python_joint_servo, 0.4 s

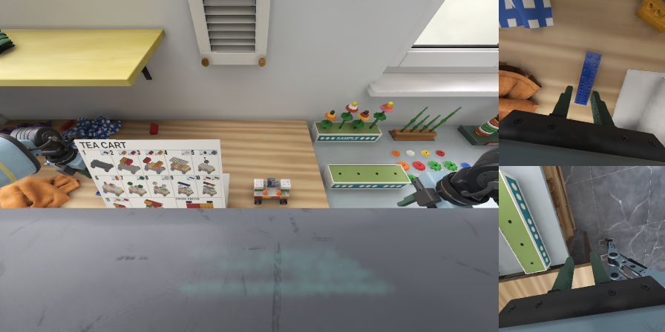R joints 108 100 -110 133 -101 79 -56, 262 -437 172, 0 1 -100, -100 -1 0, 30. L joints 70 69 -77 66 -94 69 -11, 435 602 62, 0 0 -100, -12 -99 0, 35. Torso joints 494. Base. Head 0 57. Camera 115 0 625, 54 0 -84, 0 -100 0
right.servo_j([1.877, 1.738, -1.919, 2.319, -1.762, 1.377, -0.980])
right.gripper.move(0.030)
left.servo_j([1.221, 1.200, -1.338, 1.145, -1.633, 1.205, -0.190])
left.gripper.move(0.035)
torso.move(0.494)
base.move(0.000, 0.000, 0.000)
head.move(0.001, 0.994)

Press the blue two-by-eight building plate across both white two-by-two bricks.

right.servo_j([1.877, 1.737, -1.919, 2.318, -1.762, 1.376, -0.980])
left.servo_j([1.200, 1.143, -1.344, 1.083, -1.639, 1.177, -0.201])
head.move(0.002, 0.992)
